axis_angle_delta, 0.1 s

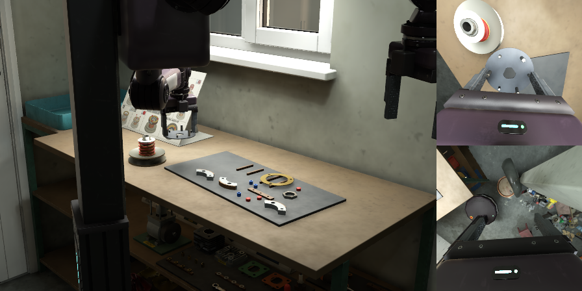R 343 -495 1227, 0 0 -100, 0 -100 0, 110. L 234 555 925, -1 5 -100, 100 8 0, 94. Base. Camera -236 -1201 1466, 31 90 -31, 94 -33 0

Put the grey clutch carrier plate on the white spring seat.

right rotation: -0.39 -0.91 -0.10 0.1
left position: -4.1 3.2 0.9; rotation: 0.05 0.05 1.00 17.0; gripper: 8.4
base: 0.0 0.0 0.0
